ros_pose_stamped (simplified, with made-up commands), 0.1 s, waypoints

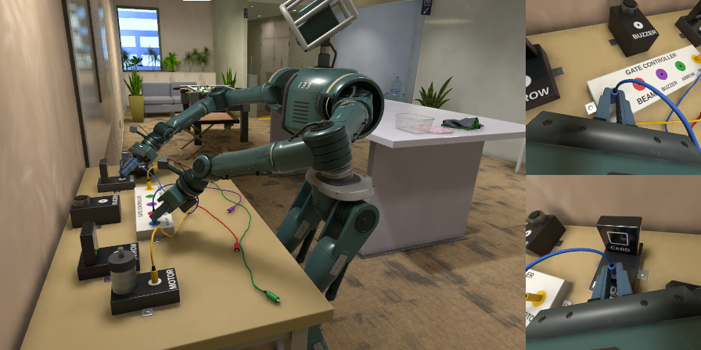R 661 -243 55, 73 35 -59, 43 -90 0, 12. L 574 164 57, 59 -41 -69, -58 -82 -1, 11. Base. Camera 606 1064 460, -32 -89 -32, -94 33 2
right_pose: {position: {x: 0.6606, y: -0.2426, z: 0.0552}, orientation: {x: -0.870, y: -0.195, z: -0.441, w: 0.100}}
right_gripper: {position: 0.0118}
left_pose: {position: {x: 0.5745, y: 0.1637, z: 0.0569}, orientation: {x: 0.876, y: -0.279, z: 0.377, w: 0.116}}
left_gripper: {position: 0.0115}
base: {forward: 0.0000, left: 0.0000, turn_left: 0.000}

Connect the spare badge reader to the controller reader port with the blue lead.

right_pose: {position: {x: 0.6606, y: -0.2426, z: 0.0202}, orientation: {x: -0.885, y: -0.197, z: -0.410, w: 0.097}}
right_gripper: {position: 0.0000}
left_pose: {position: {x: 0.5752, y: 0.1656, z: 0.0269}, orientation: {x: 0.888, y: -0.276, z: 0.350, w: 0.115}}
left_gripper: {position: 0.0001}
base: {forward: -0.0003, left: 0.0002, turn_left: 0.000}
